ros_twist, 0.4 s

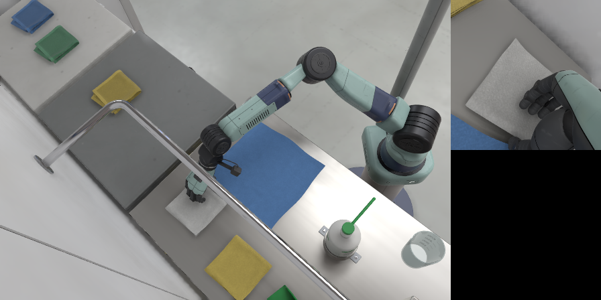R 163 -681 17, -2 1 -100, 74 -68 -3, 39, tips 15 19 125, 21 74 126, 4 74 125, -12 75 122, -27 77 109. Camera 616 -443 1295, -43 -12 -90, 1 99 -14

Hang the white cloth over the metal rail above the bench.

twist: {linear: {x: 0.031, y: -0.029, z: -0.002}, angular: {x: -0.09, y: -0.09, z: 0.00}}
gripper: {position: 0.042}
thumb: {thumb_x: 0.000, thumb_y: 0.000, thumb_z: 0.000}
index: {index_x: 0.000, index_y: 0.003, index_z: -0.001}
middle: {middle_x: 0.001, middle_y: 0.004, middle_z: 0.000}
ring: {ring_x: 0.000, ring_y: 0.000, ring_z: 0.000}
little: {little_x: 0.000, little_y: 0.000, little_z: 0.000}
